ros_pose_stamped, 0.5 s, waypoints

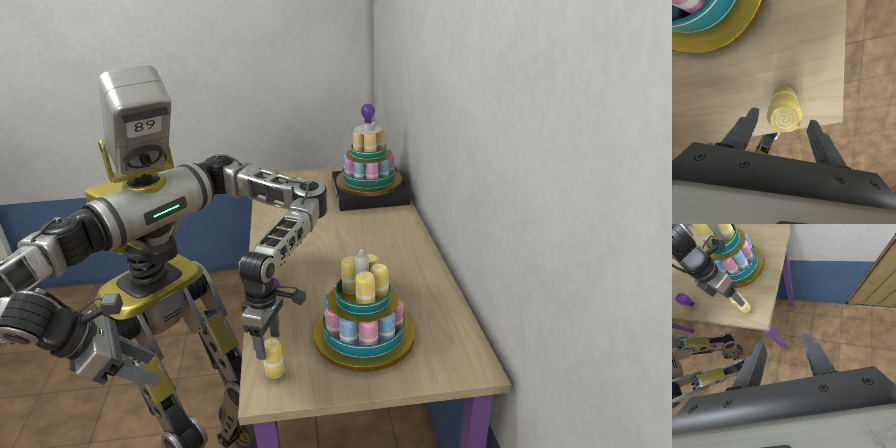R 492 -312 1094, 26 58 -77, 91 -41 0, 51. L 435 -7 896, 0 0 -100, 37 -93 0, 68. Base. Camera 1159 -595 1707, -57 67 -48, 78 63 -5
right_pose: {position: {x: 0.4915, y: -0.3118, z: 1.0941}, orientation: {x: -0.789, y: -0.511, z: -0.287, w: 0.185}}
right_gripper: {position: 0.0508}
left_pose: {position: {x: 0.4354, y: -0.0073, z: 0.8959}, orientation: {x: -0.983, y: -0.186, z: -0.001, w: 0.000}}
left_gripper: {position: 0.0680}
base: {forward: 0.0000, left: 0.0000, turn_left: 0.000}

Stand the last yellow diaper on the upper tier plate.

right_pose: {position: {x: 0.4917, y: -0.3116, z: 1.0941}, orientation: {x: -0.789, y: -0.511, z: -0.286, w: 0.185}}
left_pose: {position: {x: 0.4353, y: -0.0067, z: 0.8800}, orientation: {x: -0.982, y: -0.187, z: -0.002, w: 0.000}}
